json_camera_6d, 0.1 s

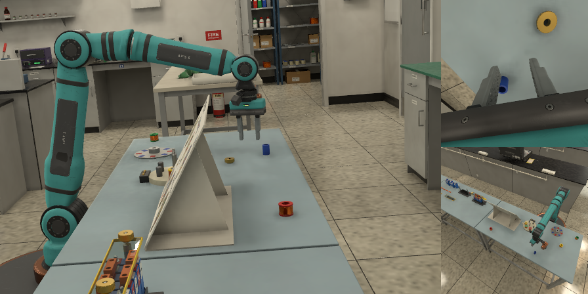R 95 -36 1891, 7 97 23, -97 2 25, 44. Base. Camera 488, -8 -97 -23
{"arm": {"position": [0.095, -0.036, 1.891], "rotation": [-0.235, 0.240, -0.942, -0.969, 0.016, 0.246], "gripper": 0.044}, "base": [0.000, 0.000, 0.000]}

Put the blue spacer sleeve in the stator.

{"arm": {"position": [0.141, -0.039, 1.933], "rotation": [-0.175, 0.239, -0.955, -0.982, 0.029, 0.187], "gripper": 0.044}, "base": [0.000, 0.000, 0.000]}
